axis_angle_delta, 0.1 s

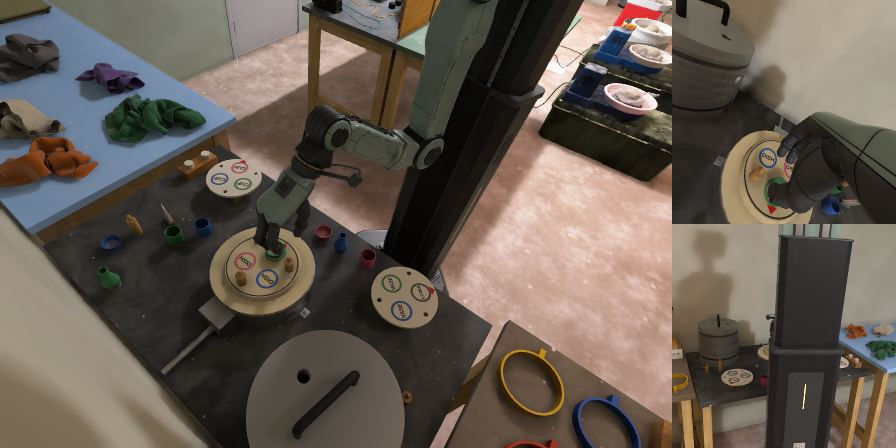R 489 36 186, 0 0 -100, 99 13 0, 42, tips 20 26 148, 30 87 149, 8 87 150, -13 49 79. Base. Camera 702 452 816, -41 -48 -78, -82 57 8

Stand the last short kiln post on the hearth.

position: -1.8 4.2 1.8; rotation: -0.01 0.04 1.00 7.6; gripper: 3.9; thumb: 0.0 0.3 0.0; index: 0.0 -0.2 0.0; middle: 0.0 -0.2 0.0; ring: 0.0 0.0 0.0
